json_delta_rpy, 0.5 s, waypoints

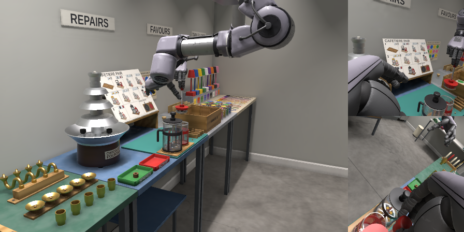R 344 -365 324, 0 0 -100, -31 95 0, 15, tips 14 31 124, 22 61 126, 5 61 125, -12 43 56, -28 40 51. L 200 82 361, -6 -73 -68, -92 31 -25, 96, tips 15 10 124, 26 -103 125, 5 -104 125, -16 -105 121, -39 -101 104. Base. Camera -283 1022 513, 43 -88 -23, -90 -44 1

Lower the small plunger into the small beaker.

{"right": {"position": {"x": -0.5, "y": -0.3, "z": 0.4}, "grip": 0.00, "thumb": {"thumb_x": 7.0, "thumb_y": 41.3, "thumb_z": -21.8}, "index": {"index_x": -2.0, "index_y": -23.1, "index_z": -10.0}, "middle": {"middle_x": 0.0, "middle_y": -21.2, "middle_z": -11.1}, "ring": {"ring_x": 0.1, "ring_y": 0.0, "ring_z": -0.1}, "little": {"little_x": 0.4, "little_y": -0.6, "little_z": 0.4}}, "left": {"position": {"x": -0.6, "y": -0.2, "z": 0.0}, "rotation": {"roll": 0.0, "pitch": 0.1, "yaw": 0.0}, "thumb": {"thumb_x": -0.1, "thumb_y": 0.0, "thumb_z": 0.3}, "index": {"index_x": 0.1, "index_y": -1.6, "index_z": -0.2}, "middle": {"middle_x": 0.0, "middle_y": 0.2, "middle_z": 0.0}, "ring": {"ring_x": -0.1, "ring_y": 0.0, "ring_z": 0.0}, "little": {"little_x": -0.6, "little_y": 0.0, "little_z": 0.0}}, "base": {"forward": -126.3, "left": 13.7, "turn_left": 0.0}}
